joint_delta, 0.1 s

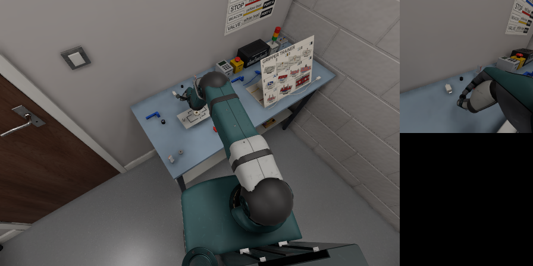R joints -10 81 73 -27 50, 755 153 73, 33 52 -79, 88 -47 5, 3, tips 16 35 124, 15 62 125, 6 44 68. Torso joints 803. Base. Camera 5 163 957, 48 -8 -87, -15 -99 0

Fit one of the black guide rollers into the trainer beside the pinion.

R513435641428502497t501507498i501494499m500500499 B500500500
